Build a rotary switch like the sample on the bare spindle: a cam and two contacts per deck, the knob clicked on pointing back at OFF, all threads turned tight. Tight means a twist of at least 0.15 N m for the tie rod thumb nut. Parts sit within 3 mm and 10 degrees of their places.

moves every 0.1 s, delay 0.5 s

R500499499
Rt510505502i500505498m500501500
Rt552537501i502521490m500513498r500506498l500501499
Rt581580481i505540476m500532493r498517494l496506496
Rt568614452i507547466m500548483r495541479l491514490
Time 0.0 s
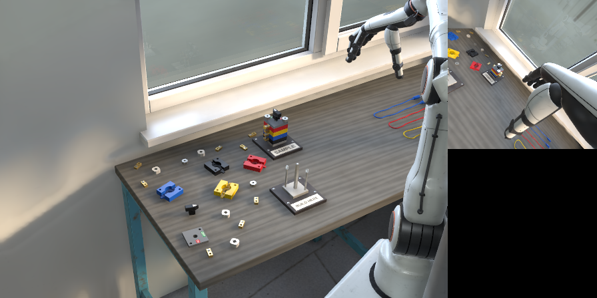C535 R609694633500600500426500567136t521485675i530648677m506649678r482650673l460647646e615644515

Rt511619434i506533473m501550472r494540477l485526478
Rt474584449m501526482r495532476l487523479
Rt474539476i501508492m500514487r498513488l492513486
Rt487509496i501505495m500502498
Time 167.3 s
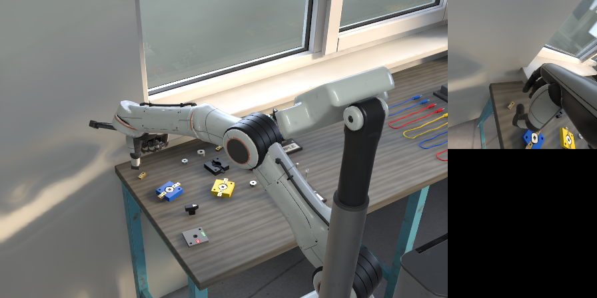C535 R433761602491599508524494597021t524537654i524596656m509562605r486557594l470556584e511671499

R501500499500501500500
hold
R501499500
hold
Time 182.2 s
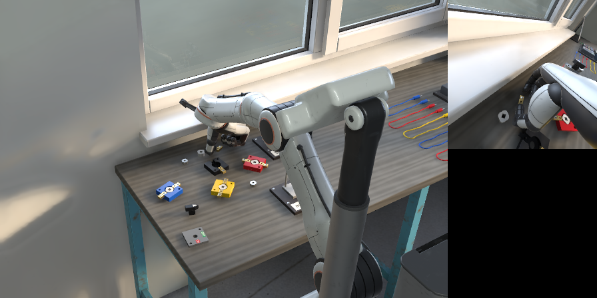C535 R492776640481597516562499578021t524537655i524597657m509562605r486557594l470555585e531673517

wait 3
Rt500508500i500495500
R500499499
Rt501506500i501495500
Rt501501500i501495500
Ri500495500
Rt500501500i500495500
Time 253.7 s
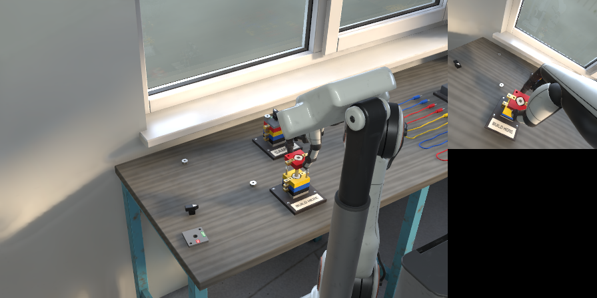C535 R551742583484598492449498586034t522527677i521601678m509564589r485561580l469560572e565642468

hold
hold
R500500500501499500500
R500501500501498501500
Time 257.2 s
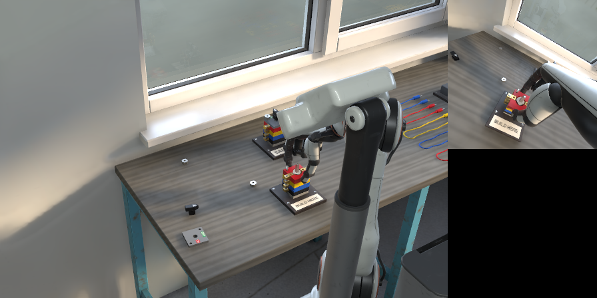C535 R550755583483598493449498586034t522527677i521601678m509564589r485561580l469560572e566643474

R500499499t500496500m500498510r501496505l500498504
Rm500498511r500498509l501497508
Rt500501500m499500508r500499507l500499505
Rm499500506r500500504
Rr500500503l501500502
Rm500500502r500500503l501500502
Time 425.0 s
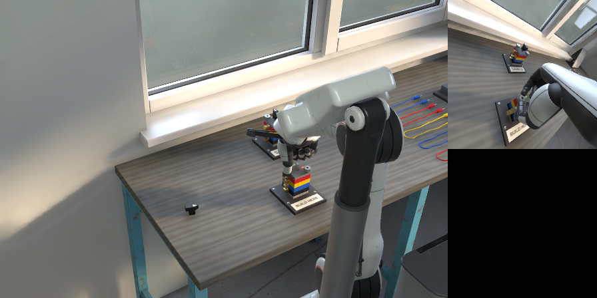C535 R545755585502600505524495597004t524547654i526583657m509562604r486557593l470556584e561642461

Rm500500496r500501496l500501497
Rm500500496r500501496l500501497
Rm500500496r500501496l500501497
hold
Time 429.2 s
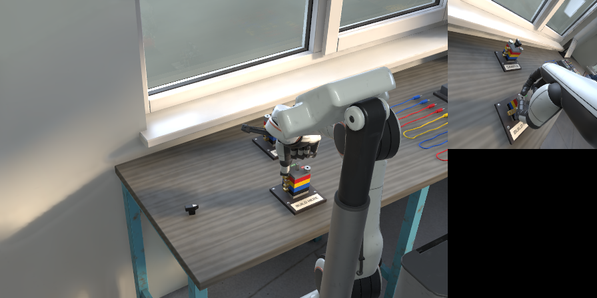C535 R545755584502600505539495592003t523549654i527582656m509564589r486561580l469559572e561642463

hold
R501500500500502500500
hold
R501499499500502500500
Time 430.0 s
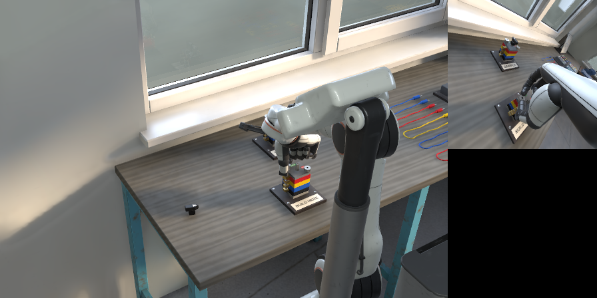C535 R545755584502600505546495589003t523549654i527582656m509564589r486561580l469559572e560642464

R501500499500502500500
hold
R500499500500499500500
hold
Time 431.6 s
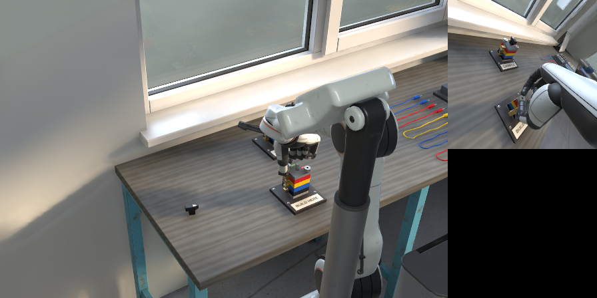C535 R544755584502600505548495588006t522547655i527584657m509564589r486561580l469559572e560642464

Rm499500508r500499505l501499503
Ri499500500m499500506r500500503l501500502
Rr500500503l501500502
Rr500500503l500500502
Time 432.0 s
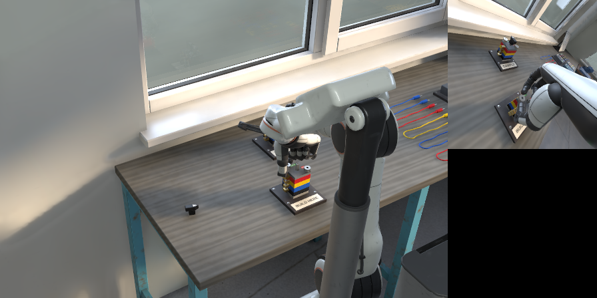C535 R545755584502600505548495588014t523541655i526590657m509563592r486559581l469558574e560642464

Rr500500503l500500502
Rm500501501r500500503l500500502
Rr500500503l501500502
Rl501500502
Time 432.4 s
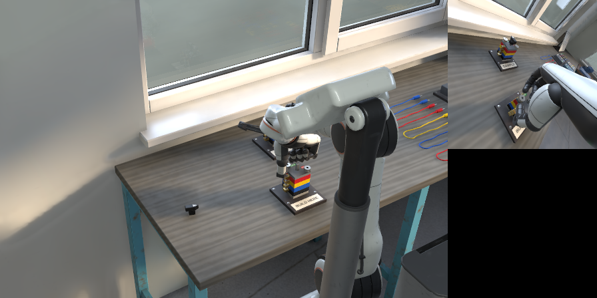C535 R545755584502600505548495588019t524538655i524595656m508562604r486557588l469556580e560642464

Rl501499501
Rl500499501
Rl500499501
hold
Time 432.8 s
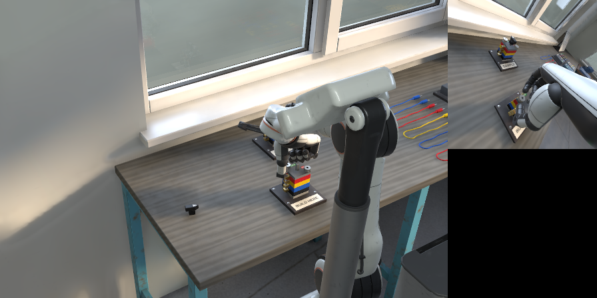C535 R545755584502600505548495588019t524538655i524595657m508562605r486557593l469557583e560642464

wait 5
R500499500500498500500
R500499500500496500500
R501499499500494500500
R501499499500494500500
R500499500500494500500
R500499500500494500500
R500500500500495500500
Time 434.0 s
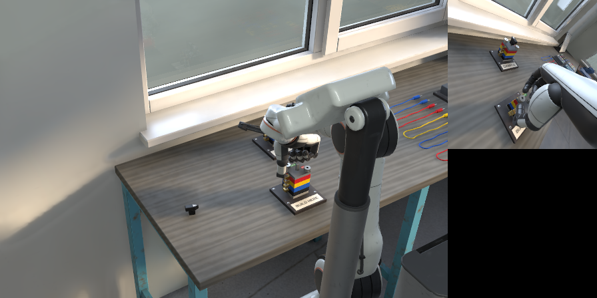C535 R544755584502600505546495588019t524538655i524595657m508562605r486557594l470555585e560642464

R501500500500495500500
R501500500500494500500
R500499499500494500500
R500499499500494500500
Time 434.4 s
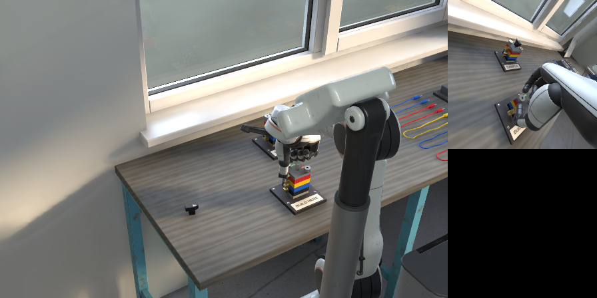C535 R544755584502600505538495592019t524538655i524595657m508562605r486557594l470555585e560642463

R500499500500495500500
hold
hold
hold
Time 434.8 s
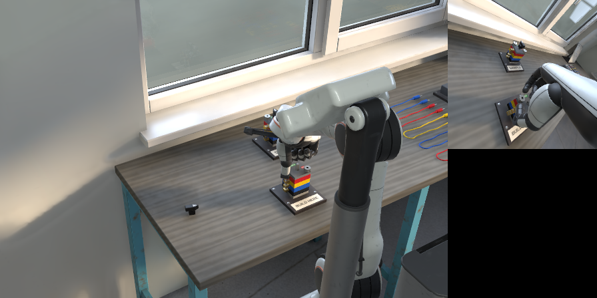C535 R545755584502600504530495595019t524538655i524595657m508562605r486557594l470555585e561642462

R500500499500494500500t501505500i501495500
R500500499500488501500t500503499i500497499m500500499l501500499
R500499500500487501500t500501500i500498500m500500501l501500500
R500499501501488501500i500499500m500500501
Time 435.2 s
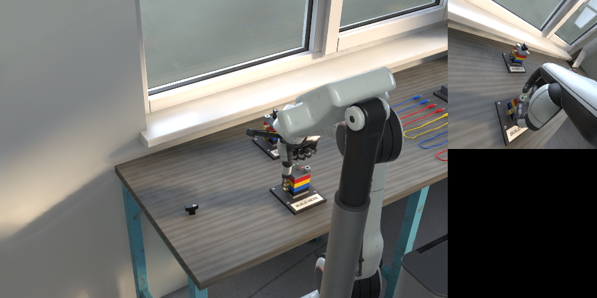C535 R544755584502600504524495597019t524538655i524595657m508562605r486557594l470555585e561642461

R500499501501488501500t500502499i500496499m500500498r500500498l500501498
R501499500500488501500t500503500i500498500m501500500r500500501l500500501
R501499500500489500500t500503499i500497499m500500499r500500499l500500499
R500500500500489500500t500501501i500500501m500500502r500500501l500500501
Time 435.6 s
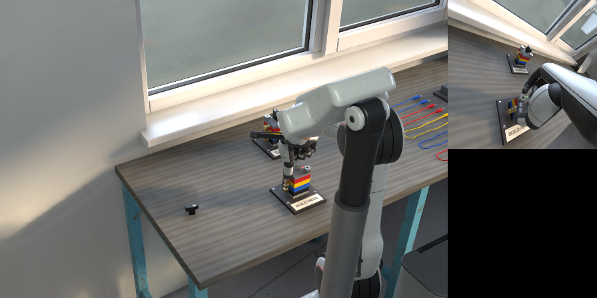C535 R544755584502600504513495599014t524541654i525592656m509562605r486557594l470555584e562642460

R500500500500488501500t500501500i500498499m499500500r500500499
R500500500500490501500t500499501i500500501m500500501r500500501
R500499500
hold
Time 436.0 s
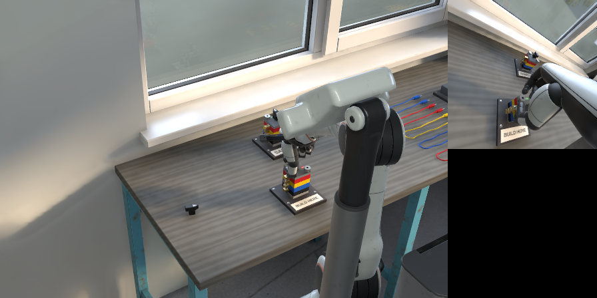C535 R544755585500600505495495600012t524543654i525590656m509562604r486557593l470555584e562641460

Ri500500499
Ri500500499
Rt500505500i500494500
Ri500495500
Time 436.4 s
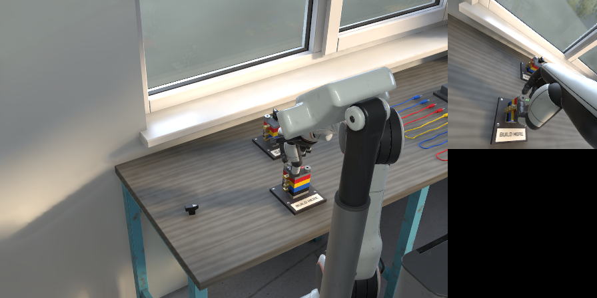C535 R544755585500600505480495598011t524544654i525590657m509561605r486557593l470556584e562642461

Ri500495500
Rt501498500i501495500
Ri501495500
Rt501504498i501496498m500500499r500500499l500500499
Rt501511495i502491494m500500496r500500496l501500496
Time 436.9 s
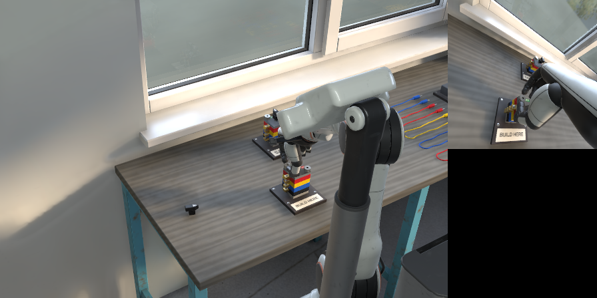C535 R544755585499600505481495598008t524545655i525587657m509561605r486557594l470556584e562642461

Rt501516493i502486491m500500495
Rt501510496i502490495m500500495r500500496l501501496
Rt501504498i501495497m500500495r500500496l501501496
Rt501504499i501495498m500500496r500500496
Rm500500496r500501496l500501497
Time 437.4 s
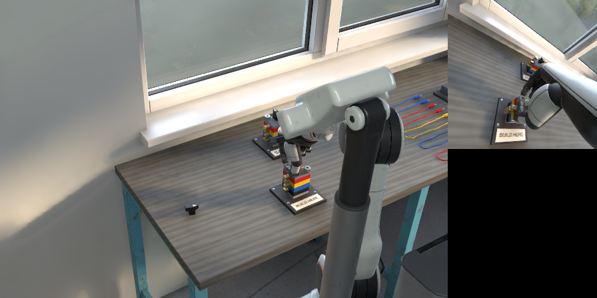C535 R544755585499600505481495598005t525546654i526583657m509561604r486557593l470556584e562642461

Rm500500496r499501496l500501497
Rm500500496r499501496l500501497
Rm500501496r499501496l500501497
R500500499500502500500
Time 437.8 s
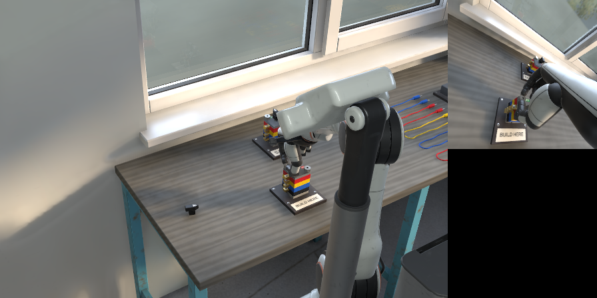C535 R544755585500600505481495598004t525547654i526583656m509562597r486557587l470557578e562642461

R500500499500507500500t501507498i501493497m500502498r500502498l500501498
R500499499501510500500
R500499499501511500500t501508497i501492496m500501499r500502499
R500500499500512500500t502510496i502490495r499502499
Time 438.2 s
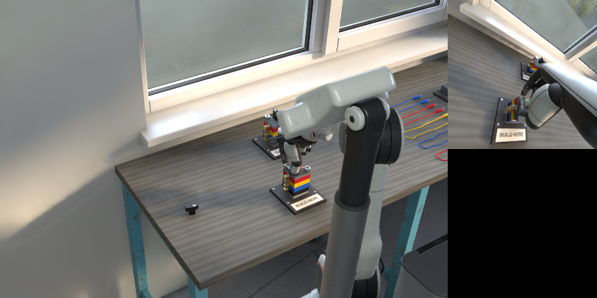C535 R544755585500600505481495598004t525547654i526583656m509562592r486558582l470558574e562642461

R499500499500512500500t502509497i502490496
R500499499500512500500t502510497
R500499499500512500500t503511496i502488495
R500500499500513500500t503513494i502487493
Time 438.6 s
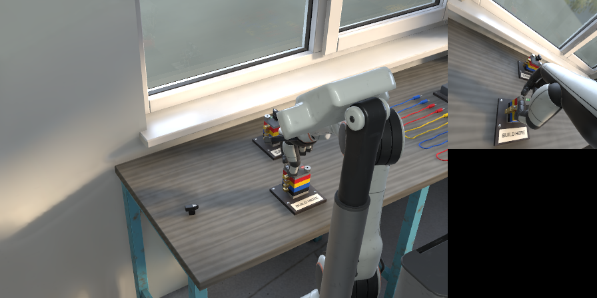C535 R544755585500600506491494599005t524548654i526583656m509564590r486559580l469559572e562641460

R500500499500513499500t504514494i503486493
R500500499500513499500t504515493i502485492
R499499499500513500500
R499499499500512500500
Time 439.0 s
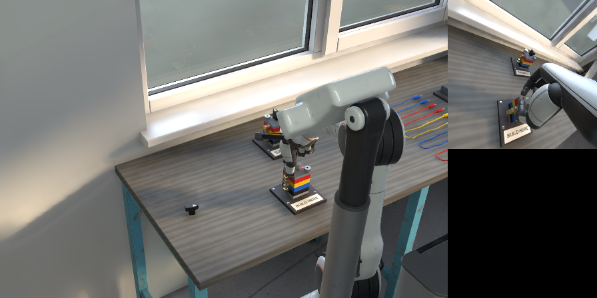C535 R544755585500600505509495599004t523548654i526583657m509564589r485561579l469559572e562641460

R499499499500512500500
R500499499500513500500
R500499499500513500500
R500500499499513500500t507515494
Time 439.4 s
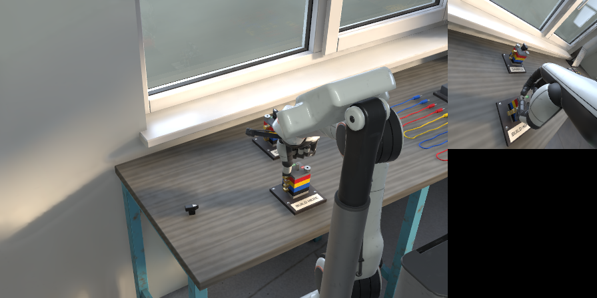C535 R544755585501600505528495596003t522549654i525582656m509564589r485561579l469559572e561642461

R500500499499513500500
R500500499500513500500
R500500499500512500500
R499500499499512500500
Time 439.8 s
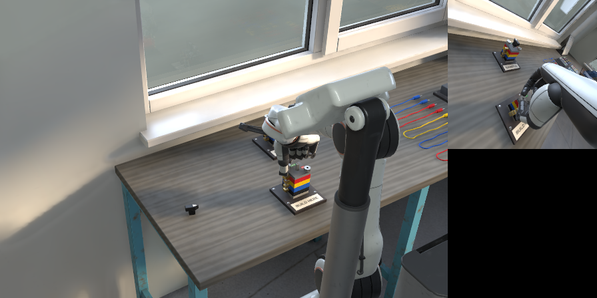C535 R544755585502600505545494589003t521549654i525582657m509564589r485561579l469559572e560642464

R499500499499508500500
Rt509515493i503486493
hold
hold
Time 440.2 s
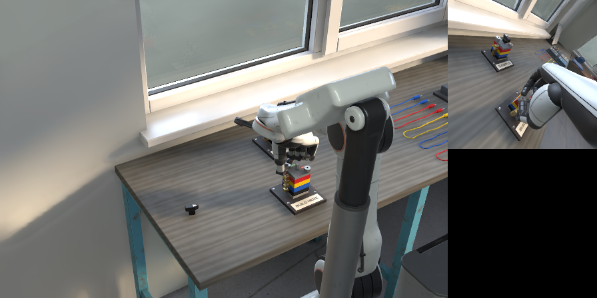C535 R544755584502600505561495579003t521549654i525582657m509564589r485561579l469559572e558642467

hold
hold
hold
R500500500500500500500
hold
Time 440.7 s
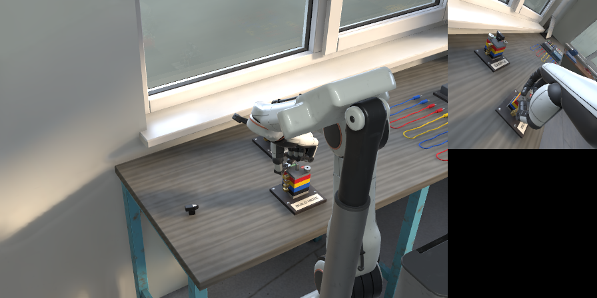C535 R544755584503600504568495574003t521549654i526583657m509564589r485561579l469559572e557643470

hold
hold
R500500500500500500500
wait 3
Rt507511495i501490495
Rt502503499i500497499r501500500l499500500
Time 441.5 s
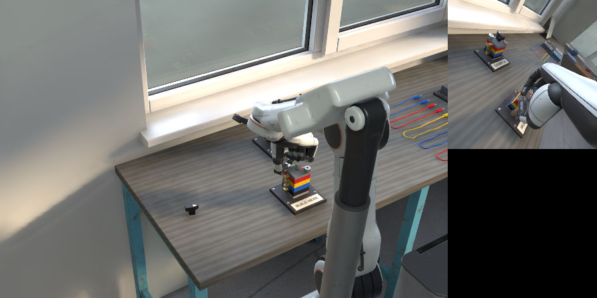C535 R544755584503600504567495574003t522549654i527583657m509564589r485561579l469559572e557643470

R499500500499501500500t500499500i500501500
Rt500498500
Rt501498500i500502500
Rt501498500i500502500
Rt501495501i499506500m500499503r499499502l501500502
Rt502496500i499506499m500499508r499499505l502497507
Rt502498500i499504500m500499508r500498505l501498505
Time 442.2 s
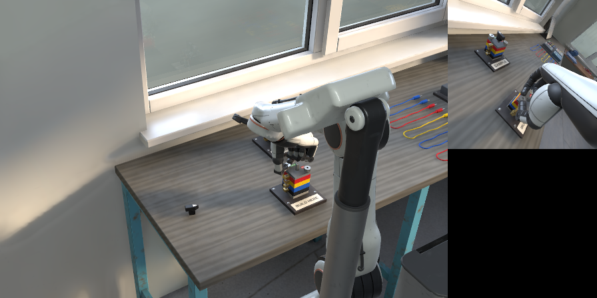C535 R544754584503600504567495574004t521548654i526583657m509564589r486561579l468559572e557643470

Ri499501500m500500509r500498509l501498507
Rt501501500m500499508r500500506l500500504
Rr500501505l500501504
Ri500499500m500500503r500500503l501500502
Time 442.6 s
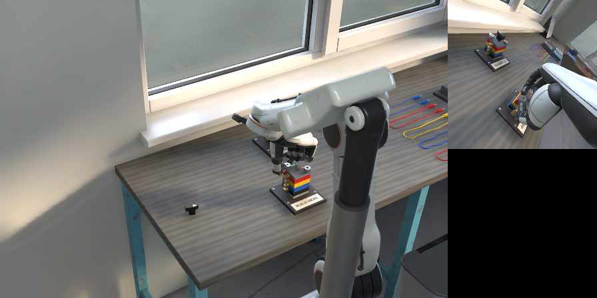C535 R544755584503600504568496574009t522545655i526587657m509564590r486560580l468559572e557643470

Rr500498503
Rm500500501r500499502l501499501
Rl501499501
R500500499500496500500r500500501l500499501
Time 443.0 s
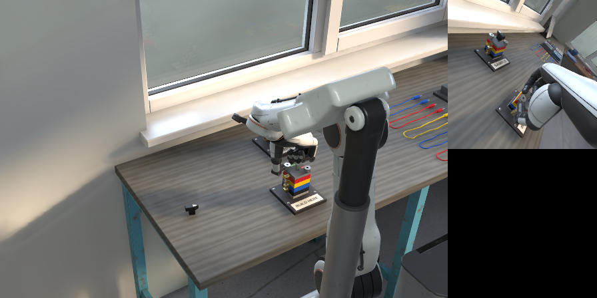C535 R544755584503600504568496574013t524543654i525591657m509562602r486558589l469556581e557643470

R501500500500490500500l500499501
R501499500501483500500
R501498500501477500500
R501498499500474500500
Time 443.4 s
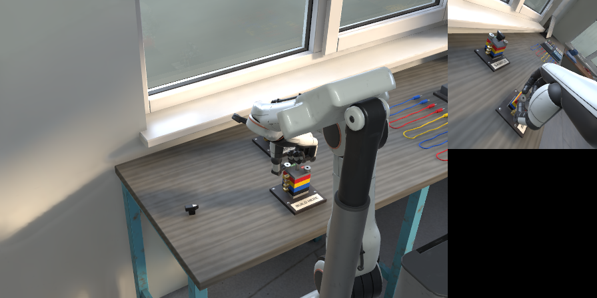C535 R544755584503600504568496574012t524543654i525590657m509562605r486557593l470556583e557643470

R502499499500473501500
R501499499501476501500
R501498500501480501500
R501499500500483500500
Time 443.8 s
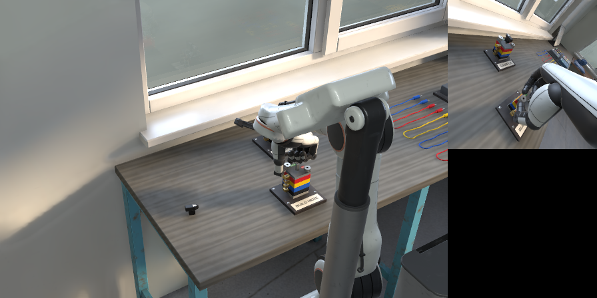C535 R544755584503600504553495585011t524543654i525590657m509562605r486557594l469555584e558642467

R501499501501486500500
R501499500501488501500
R501499500500489501500
R501499500500489501500
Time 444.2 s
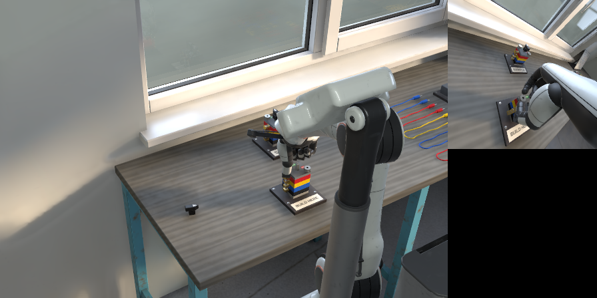C535 R544755584501600505518495598011t524543654i525590657m509562605r486557594l469555584e561642461

R500500500500489501500
R500500500500490500500
R500500500500494500500
hold
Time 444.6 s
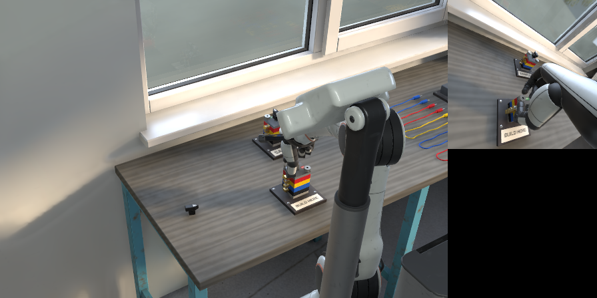C535 R544755585501600505496495600011t524543654i525590657m509562605r486557594l469555584e562641459

R500499500
hold
Rt500501500i500499500
Rt500505500i500495500
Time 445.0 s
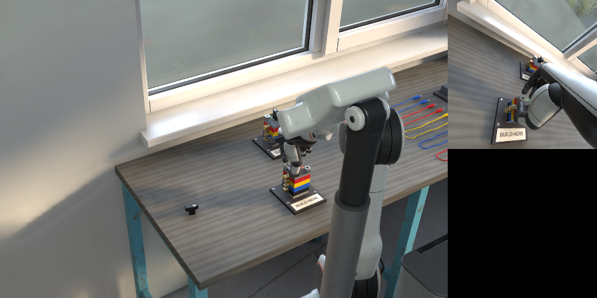C535 R544755585500600505481495598011t524543654i525590657m509562605r486557594l469555584e562642460

hold
Ri501495500
Rt500498500i501495500
Ri501495500
Rt500500499i500498499
Rt501507497i501494496m500500497r500500497l501501498
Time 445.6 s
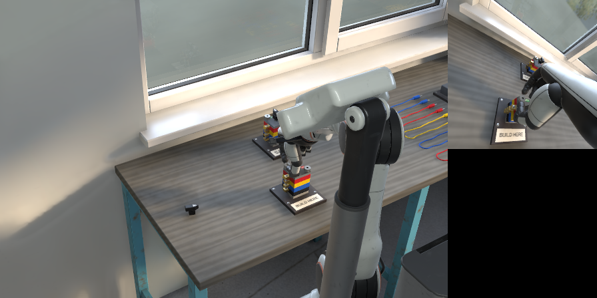C535 R544755585500600505481495598009t524545655i525589657m509562605r486557594l469555584e562642461

Rt502512495i502489493m500499495r500500496l501501496
Rt501513495i502488493r500500496
Rt501510496i502490495m500500495r500500496l501501496
Rt501506499i501494498m500500495r500500496l501501497
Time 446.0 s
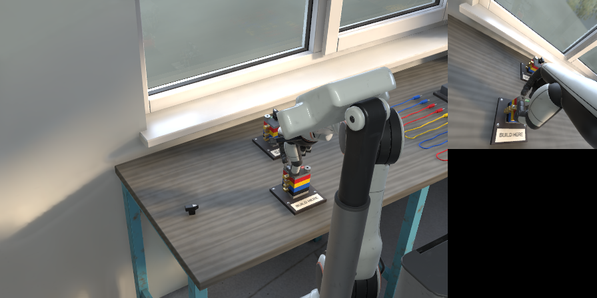C535 R544754585500600505481495598006t524545655i526583658m509562605r486557594l469555584e562642461

Rm500500496r500501496l501501497
Rt501506498m500500496r500501496l500501497
Ri501493497m500500496r500501496l500501497
hold
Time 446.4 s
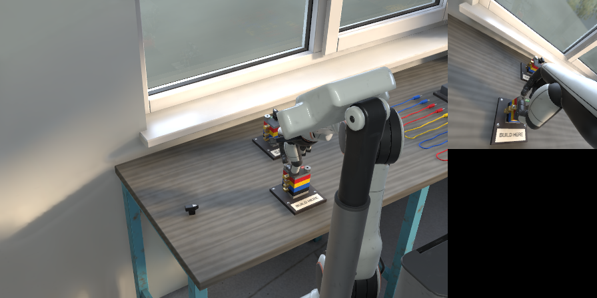C535 R544755585500600505481495598002t524548653i526582656m509561601r486557590l470556581e562642461

Rm500501497r499501496l500501497
hold
R500500499500503500500
R500500499500508500500m500502498r500502499
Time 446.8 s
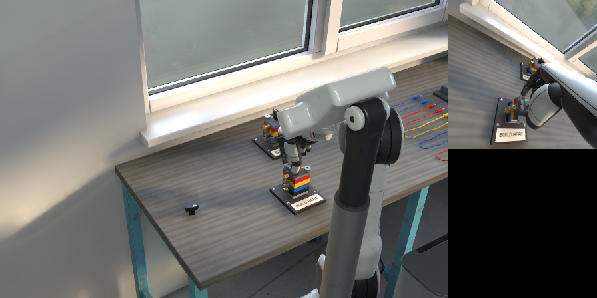C535 R544755585500600505481495598003t524548654i526583657m509561595r486558585l470558577e562642461

R500500499500511500500
R500500499500511500500t502508497i502492496r500502499
R500500499500512500500t502510496i502489495
R500500499500512500500t503512495i502488494
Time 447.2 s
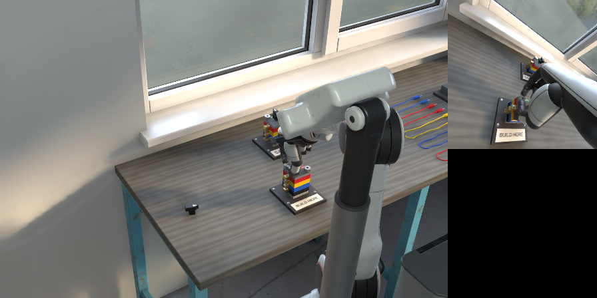C535 R544755585500600505481495598003t524548654i526583657m509562591r486559581l469559573e562642461

R500500499500513500500t504513495i502486493
R500500499500513500500t505515494i503485492
R500500499500513499500
R500500499500513499500
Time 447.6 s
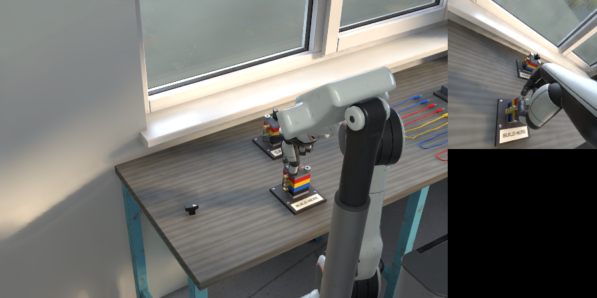C535 R544755585500600505494495600004t523548654i526583657m509564589r486560580l469559573e562641460

R499500499500512500500
R499500499500513500500
R499500499500513500500
R500500499500513499500
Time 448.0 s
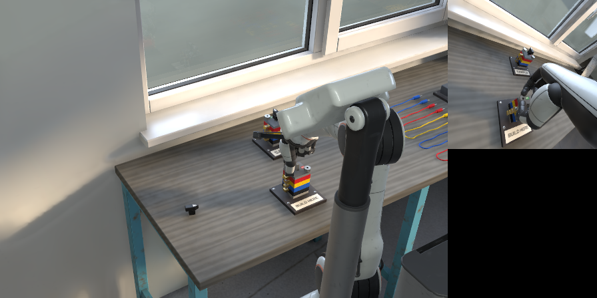C535 R544755585500600505513495599004t522548654i526582657m509564589r486561580l469559572e562641460

R500500499500512500500
R500500499500513500500
R500500499500513500500
R500500499500513500500t508514493
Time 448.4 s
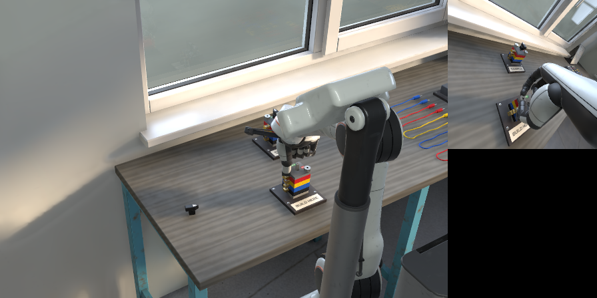C535 R544755585501600505531495595003t521548654i527582657m509564589r486561580l469559572e561642462

R500500498500512500500
R501500498499512500500
R501500498499511500500
hold
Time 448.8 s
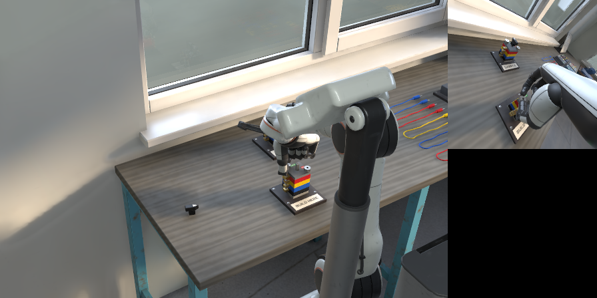C535 R544754585502600505549495587003t521549654i528582657m509564589r486561580l469559572e560642465

hold
hold
R500499499500500500500
hold
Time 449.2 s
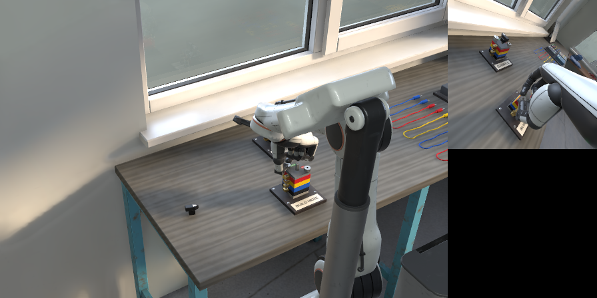C535 R543754585502600504564495577003t521549654i528582657m509564589r486561580l469559572e558642469

hold
Rt509514493i501486492
hold
Rt507512495i500488494
Rt502504498i500495498
Rt499500500i501500500
Rt500499500i501501500
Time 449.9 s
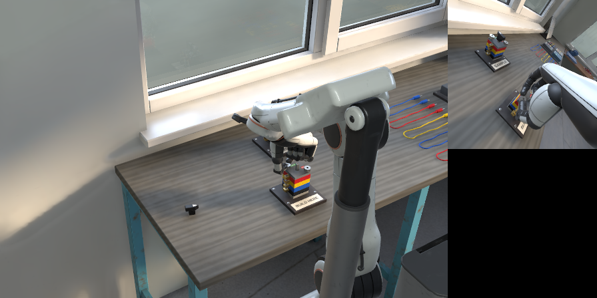C535 R543754585503600504567495574003t521549654i528582657m509564589r486561580l469559572e557643470

R501500499t500498500i501502499
Rt500497500i500502499
Rt500494501i499506500m500499502r500499501l500499501
Rt501495501i498506500m500499508r500500505l500500504
Rt502498501i498504500m500499508r500498505l500498505
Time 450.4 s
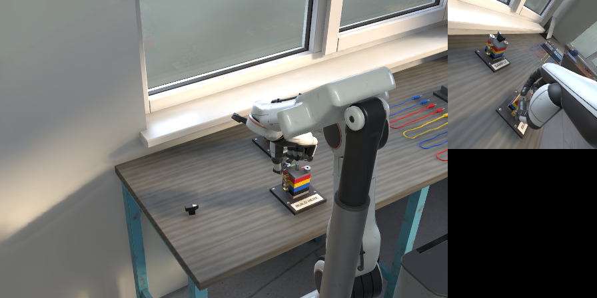C535 R543754585503600504567495574004t522548654i527583657m509564589r486561580l469559572e557643470

Rm499500509r500498509l501498508
Rt502501500i499500500m499500508r500498507l501498506
Rm500499507r500499507l500501504
Rm500500503r500500503l500500502
